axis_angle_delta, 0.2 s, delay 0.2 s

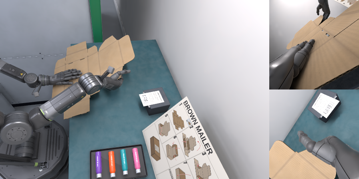R 653 4 998, 28 93 -25, 66 -38 -65, 0, tips 90 66 80, 21 66 125, 3 49 122, -13 59 122, -26 59 109. L 403 114 804, 73 -1 -69, -69 1 -73, 31, tips 57 -104 74, 27 -145 95, 5 -155 100, -18 -146 96, -40 -123 85. Base. Camera 550 -612 1671, 20 58 -79, 97 -21 9

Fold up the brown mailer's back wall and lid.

right position: -1.1 0.0 0.8; rotation: 0.02 -1.00 -0.05 1.2; gripper: 0.0; thumb: 0.0 0.0 0.0; index: 0.0 0.1 0.0; middle: 0.0 -0.1 0.0; ring: 0.0 0.0 0.1; little: 0.3 -0.1 0.0
left position: -1.5 0.2 0.3; rotation: 0.01 1.00 0.02 18.7; gripper: 2.7; thumb: -0.1 0.0 0.1; index: -0.1 0.3 0.3; middle: 0.0 0.3 0.4; ring: 0.0 0.3 0.2; little: 0.0 0.1 0.1
base: 0.0 0.0 0.0
